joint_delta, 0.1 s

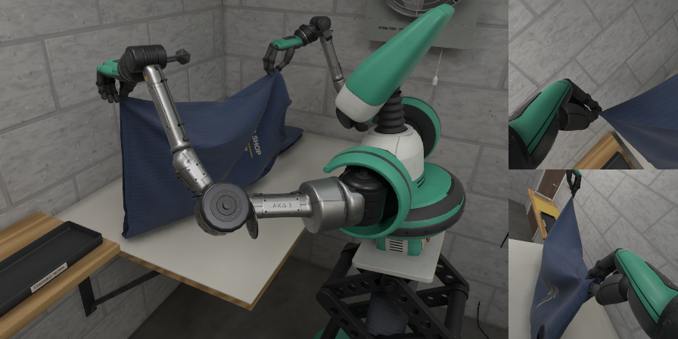R joints 78 43 -8 98 87 -100 -9, 501 -232 1225, 23 27 -93, 59 72 36, 0, tips 14 45 122, 23 55 125, 3 57 125, -12 50 122, -28 52 110. L joints 99 50 -40 80 73 -75 3, 643 292 1259, 43 -14 -89, -84 30 -45, 0, tips 13 -50 122, 23 -56 127, 3 -46 123, -13 -47 122, -28 -49 110. Torso joints 209. Base. Camera -101 948 1563, 44 -77 -47, -87 -50 1

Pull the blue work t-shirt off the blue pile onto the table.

R547500498468492496504500t507532481i496477489m501489495r500501500l500500500 L515510510528496483528500t507467478i496529486m502507496r500500500l500500500
